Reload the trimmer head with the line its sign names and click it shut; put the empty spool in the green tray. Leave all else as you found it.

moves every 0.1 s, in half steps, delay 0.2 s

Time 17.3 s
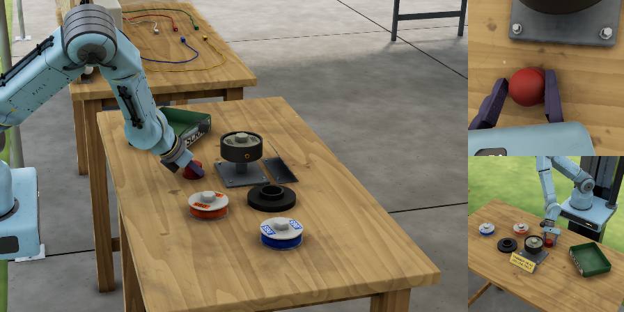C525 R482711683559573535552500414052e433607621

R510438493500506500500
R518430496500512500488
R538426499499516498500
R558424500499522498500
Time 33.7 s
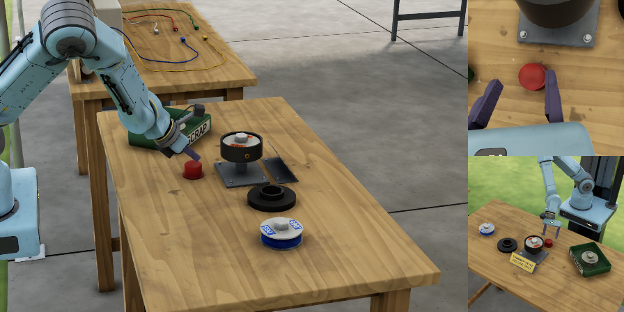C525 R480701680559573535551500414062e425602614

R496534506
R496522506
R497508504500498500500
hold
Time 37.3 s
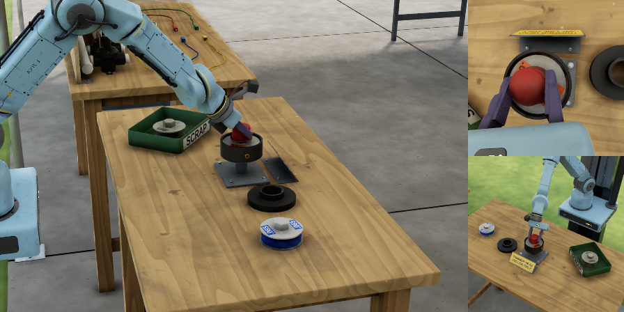C525 R511687683561573533547501412042e425596639

R503526501
hold
hold
R500514500
R499504498498500501510
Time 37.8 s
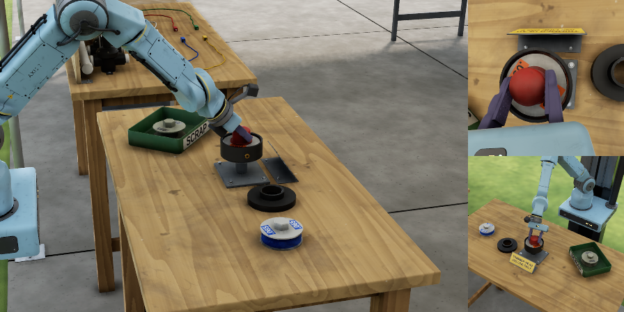C525 R511689683561572533547501412042e427598636

R499502498
hold
hold
R500494500498500501510
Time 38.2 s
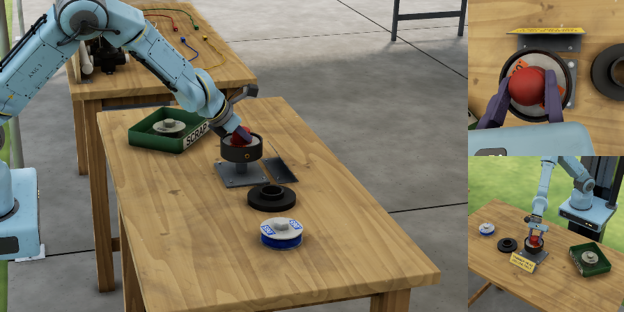C525 R511689683561573532547500412048e427598636

R503476496
R504456494500500500514
R504446487502502499500
R507450479502504499500
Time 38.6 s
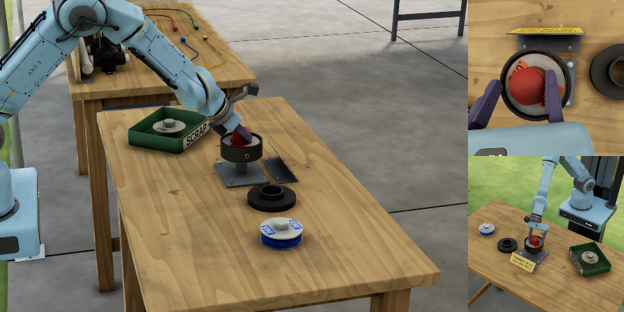C525 R512687683560573532547500412062e425596640

R515464450500508500500
R524480423499512498500
R528500408501512497500
R530514400501512497500
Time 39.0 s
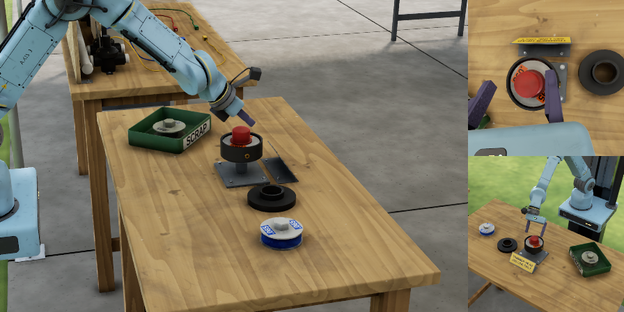C525 R514677677562573530544500410072e418591645

R529530402501514497500
R528544412501514497500
R524562423501512497500
R520572436499512498500
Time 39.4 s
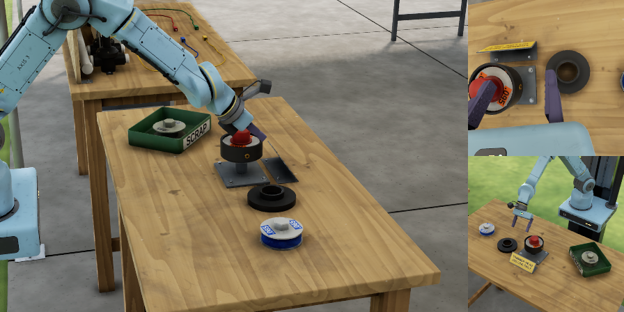C525 R520679656566571524535500406072e421594633

R512568458500512500500
R506556481502508499500
R502532495501504497500
hold
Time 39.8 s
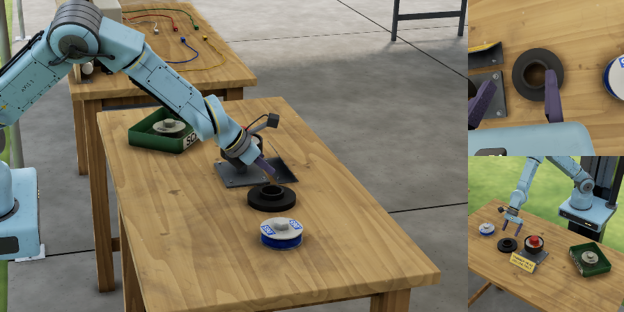C525 R524694643568571518526500403072e428605615

R499500503
hold
hold
hold
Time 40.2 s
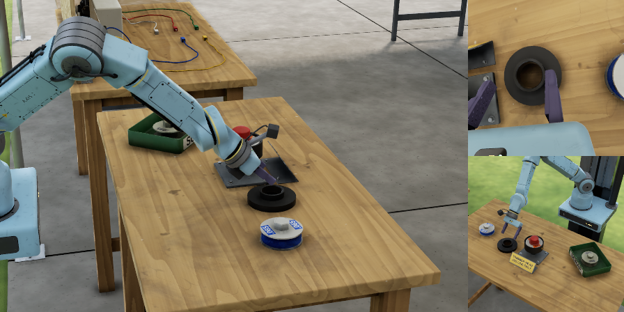C525 R524698642569570518524500403072e430610609

R512518505
R521538510
R518548509
R508542507
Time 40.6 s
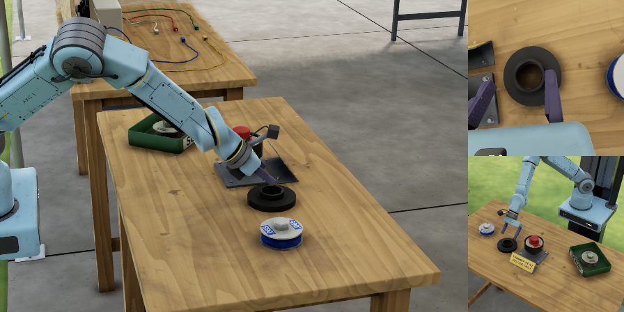C525 R525699642569570518524500403072e431611609

R501530506
R499520507
R497510504
hold
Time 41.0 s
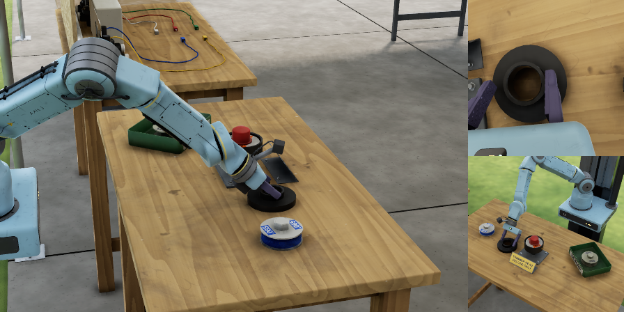C525 R527708644569570518524500403072e436620606

hold
R500498500500500500460
R500500500500500500460
R500500500500500500460
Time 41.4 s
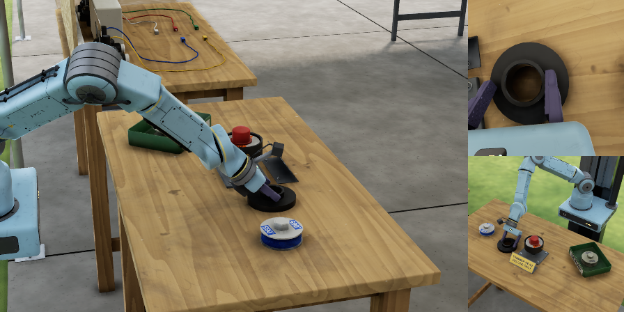C525 R527709645569570518525500403072e436621605

R500500500500500500460
R500500500500500500490
R500500500500500500490
R500496500500500500490
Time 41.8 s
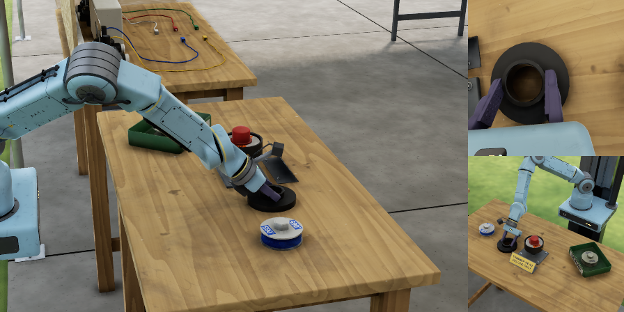C525 R527709645569570518525500403056e436621605

R501476502
R499450503500496500500
R496424506500492500500
R495408512501490502500
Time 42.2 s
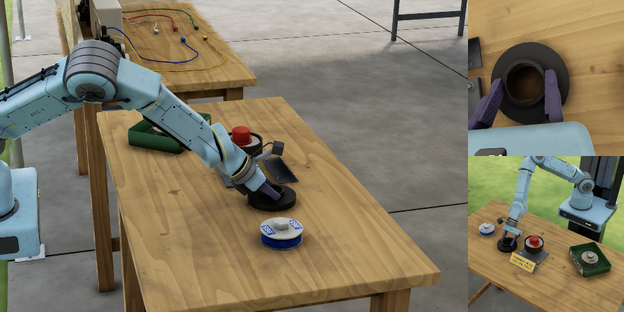C525 R527707645569570518524500403056e436619606

R491400522500490500500
R488398530499490498500
R481408543500490500500
R476420559501490502500
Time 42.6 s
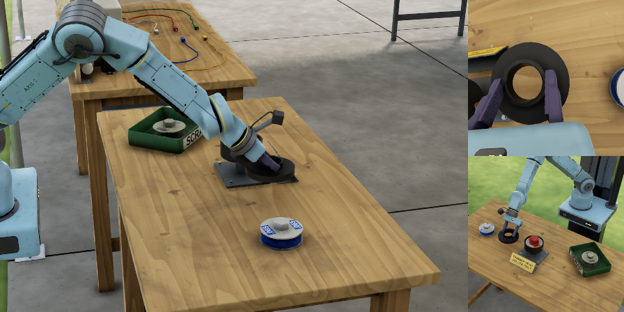C525 R526689648568570522531500405056e428602622

R468442574498490501500
R462466584500490500500
R461494591500490500500
R461514591500490500500
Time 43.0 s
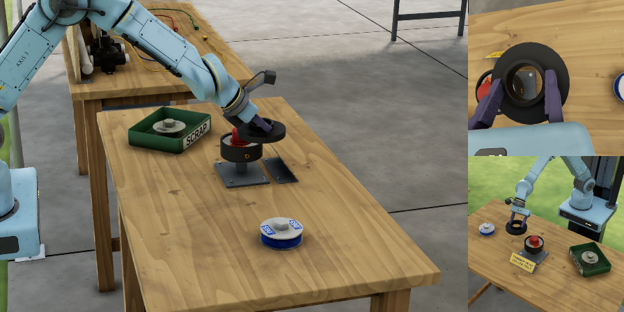C525 R521671660566570527538500408056e419591640

R468526574500490500500
R478528549500492500500
R489520523
hold
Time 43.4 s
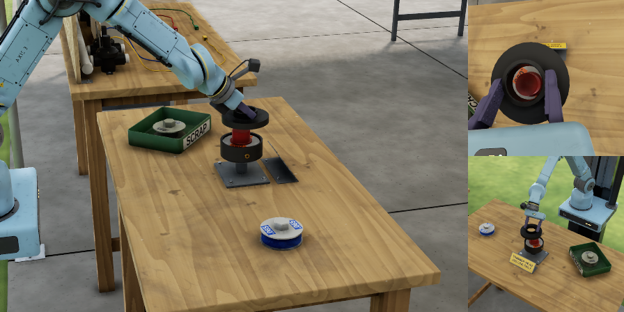C525 R513673678564570532545500411056e416589644

hold
hold
R502520499
R500538500
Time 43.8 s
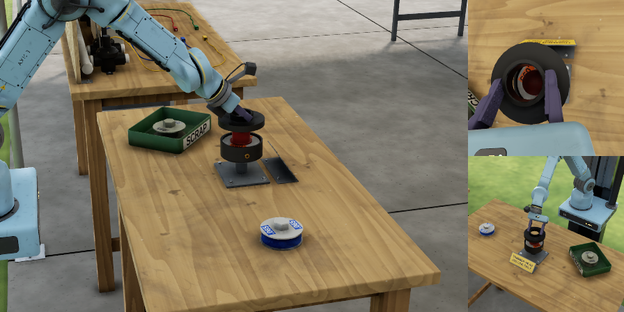C525 R511675681563570533547500412056e418590642

R501546497
R499542498
R500536500
R500528500
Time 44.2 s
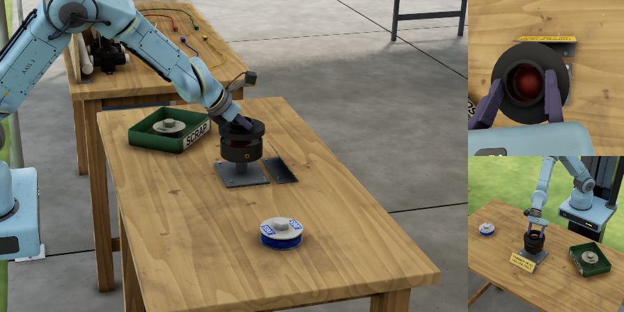C525 R511682681563570533546500411056e423595633

R500524500
R502524499
R502528499
R502534499
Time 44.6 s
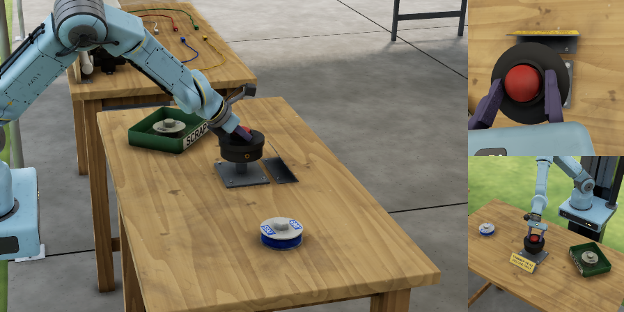C525 R511688681563570534547500412056e428601625

R502536499
hold
hold
R500516500
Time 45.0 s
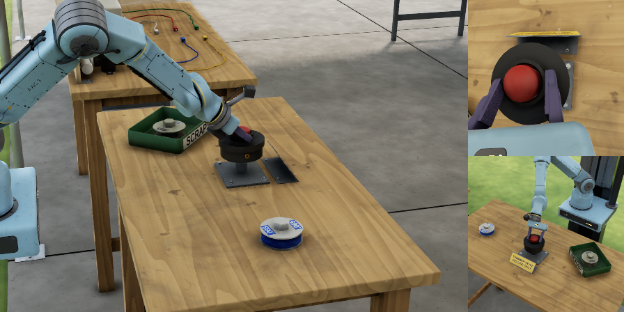C525 R511688681564568535547502412056e429604621

R500500500
R500496500
hold
hold
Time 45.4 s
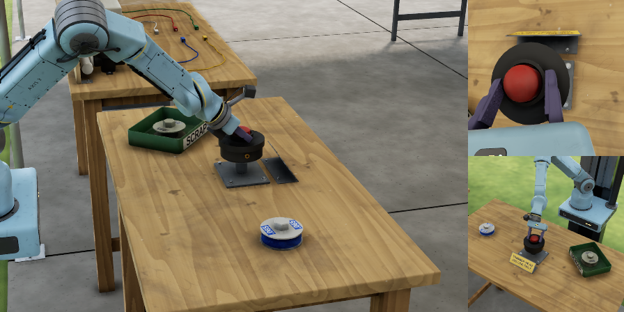C525 R511689681564569535547501412056e428602624

R500500500500500500500
hold
hold
hold
R500500500500500500510
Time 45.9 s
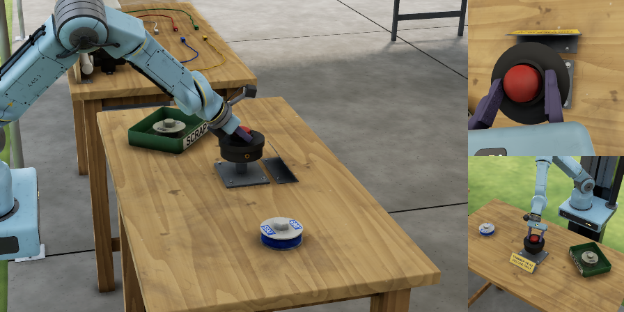C525 R511689681563570534547501412056e428601625

hold
hold
hold
R500498500500500500506
R501480497497500499500
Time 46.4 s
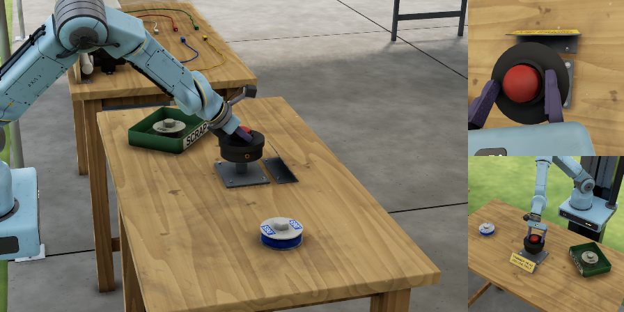C525 R511688681563570534547501412066e428601625

R501452493
R483428484
R461416475
R436420467
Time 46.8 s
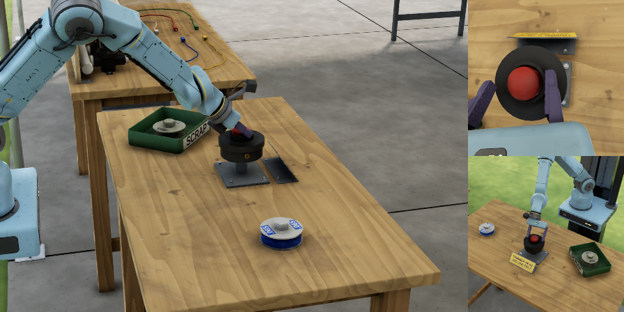C525 R511684680563570533547500411072e424597630

R423432463
R428454460
R439470468
R463486480
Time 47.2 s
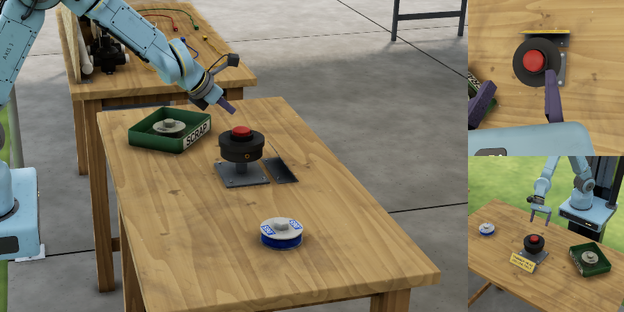C525 R499666674563570533546500411072e404582638

R485496492
hold
hold
hold
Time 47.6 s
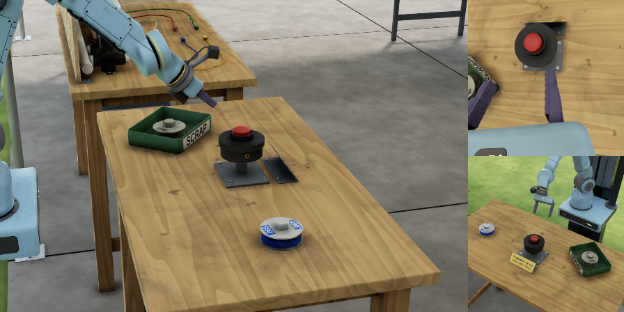C525 R491662669563570533546500411072e394578637

hold
hold
hold
hold
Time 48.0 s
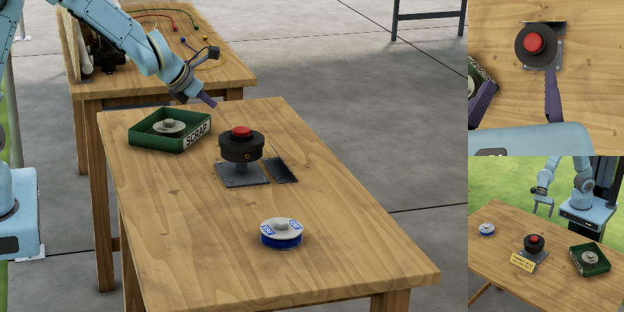C525 R491662669563570533546500411072e394578637

hold
hold
hold
hold
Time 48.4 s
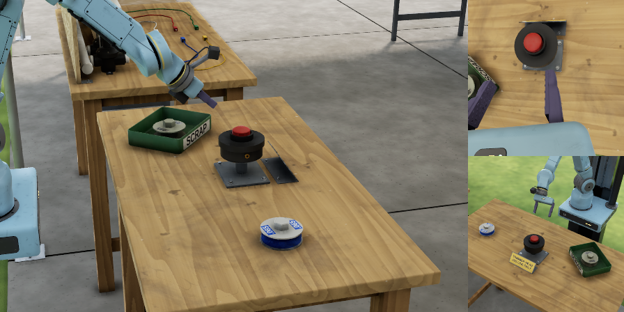C525 R491662669563570533546500411072e394578637

done
